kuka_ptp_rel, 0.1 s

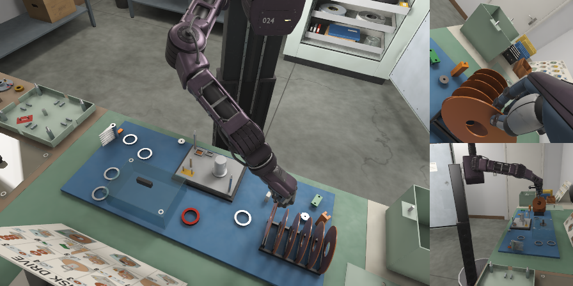R joints 78 32 -101 64 112 -31 -47, 622 -100 203, 16 0 -99, 47 88 8, 0, tips 13 35 104, 21 44 105, 2 44 105, -8 35 48, -18 34 43. Torso joints 870. Base. Camera 943 -337 799, -66 13 -74, 14 99 5

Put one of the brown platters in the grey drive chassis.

PTP_REL {A1 2.67, A2 2.26, A3 -3.42, A4 6.03, A5 -6.31, A6 2.49, A7 3.11}
SET_middle({middle_x -0.3, middle_y -1.0, middle_z 0.5})
SET_ring({ring_x -0.9, ring_y 0.9, ring_z -0.8})
SET_little({little_x -0.3, little_y 0.9, little_z -0.8})
